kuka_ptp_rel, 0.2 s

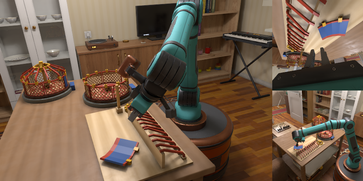R joints -9 19 86 -32 91 103, 806 9 135, -15 -56 -81, 99 -4 -15, 20. Base. Camera 1317 313 489, -80 -45 -40, -47 88 -6

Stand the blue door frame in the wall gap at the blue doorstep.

PTP_REL {A1 -1.02, A2 3.02, A3 0.64, A4 -1.32, A5 -1.89, A6 -2.71}
